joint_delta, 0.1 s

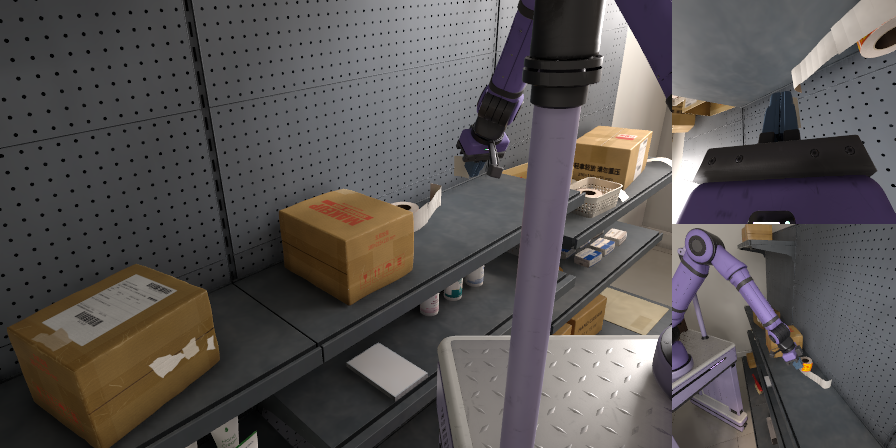R joints -30 34 -13 111 49 9 -42, 856 153 142, 47 17 -87, -29 96 3, 0. Camera -276 364 517, 91 9 -41, 8 -100 -6

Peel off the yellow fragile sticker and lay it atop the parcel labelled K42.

R393489396496434567640503
